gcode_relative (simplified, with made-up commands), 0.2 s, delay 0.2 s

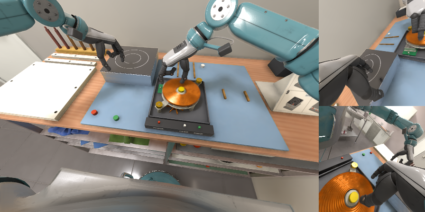R 483 2 113, -4 -1 -100, -18 98 0, 40, tips 16 9 124, 15 84 125, 7 44 74. L 544 245 129, -6 -12 -99, -89 45 0, 40, tips 15 -9 124, 15 -84 125, 6 -43 75. Base. Camera 168 9 392, 57 7 -82, 13 -99 0

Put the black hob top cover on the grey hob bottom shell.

T1 G91 G1 X12.4 Y5.3 Z1.9 A0.2 B1.0 C-7.8 S40.3
T2 G91 G1 X26.3 Y29.3 Z-4.4 A-2.4 B0.6 C7.2 S40.0
